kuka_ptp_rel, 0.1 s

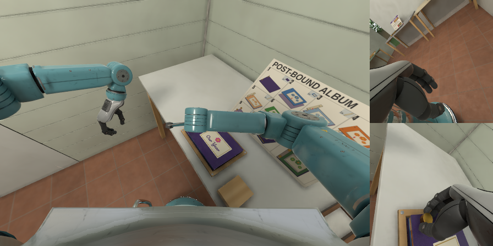R joints 68 19 -86 109 25 -99 96, 458 -36 883, 0 0 -100, 98 -20 0, 21, tips 17 29 124, 25 64 125, 8 66 126. L joints 97 38 -107 87 102 -108 -162, 431 287 927, 0 0 -100, 86 -52 0, 33, tips 15 -23 124, 24 -70 125, 7 -71 126. Torso joints 316. Base. Head 0 54. Camera 138 0 1361, 58 0 -81, 0 -100 0

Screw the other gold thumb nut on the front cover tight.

R: GRIP(27.2)
R: SET_thumb({thumb_x -0.1, thumb_y -3.3, thumb_z 0.1})
R: SET_index({index_x -0.3, index_y 3.4, index_z 0.0})
R: SET_middle({middle_x 0.0, middle_y 2.9, middle_z 0.2})
L: GRIP(32.8)
